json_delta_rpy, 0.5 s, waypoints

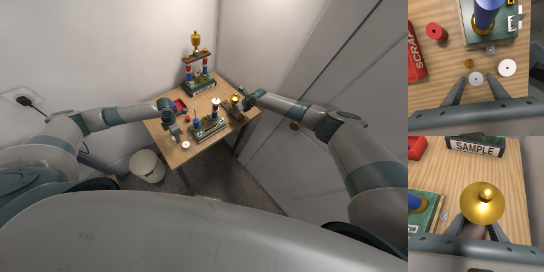R 771 -69 19, 37 38 -85, 71 -70 0, 57. L 500 254 14, 0 0 -100, -71 -71 0, 64. Base. Camera 124 12 729, 50 9 -86, 17 -99 0

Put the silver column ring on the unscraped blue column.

{"right": {"position": {"x": -0.2, "y": -0.2, "z": 1.0}, "rotation": {"roll": 0.1, "pitch": -0.1, "yaw": 0.0}, "grip": 0.37}, "left": {"position": {"x": -0.2, "y": 0.4, "z": -0.3}, "rotation": {"roll": 0.0, "pitch": -0.4, "yaw": 0.0}, "grip": 0.26}, "base": {"forward": 0.0, "left": -0.1, "turn_left": 0.0}}
